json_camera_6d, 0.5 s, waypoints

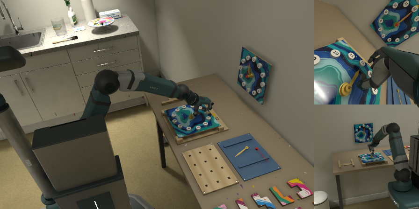R 248 46 1264, 18 75 63, 91 -38 19, 27, tips 17 18 106, 16 76 107, 6 43 74. Base. Camera 872, -9 -79 -61
{"arm": {"position": [0.248, 0.046, 1.264], "rotation": [-0.382, -0.539, 0.751, 0.907, -0.376, 0.191], "gripper": 0.027, "thumb": [0.017, 0.018, 0.106], "index": [0.016, 0.076, 0.107], "middle": [0.006, 0.043, 0.074]}, "base": [0.000, 0.000, 0.000]}

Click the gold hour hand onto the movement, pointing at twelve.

{"arm": {"position": [0.202, 0.046, 1.261], "rotation": [-0.313, -0.621, 0.719, 0.947, -0.261, 0.187], "gripper": 0.027, "thumb": [0.017, 0.018, 0.106], "index": [0.016, 0.077, 0.107], "middle": [0.006, 0.043, 0.074]}, "base": [0.000, 0.000, 0.001]}
